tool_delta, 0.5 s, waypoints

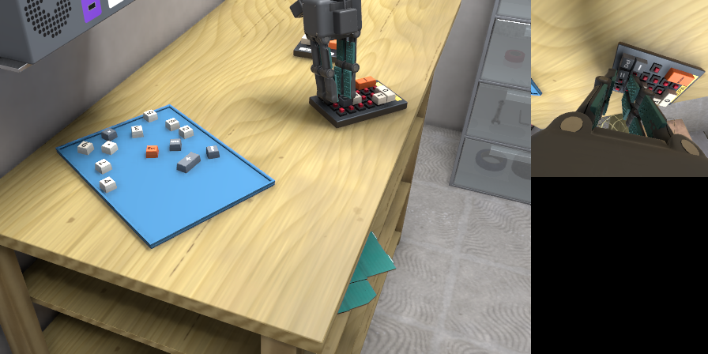R 122 483 877, 11 97 -23, 90 1 44, 21. Camera 539, 1 61 79, 100 -1 0

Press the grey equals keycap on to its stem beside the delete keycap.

R495500498
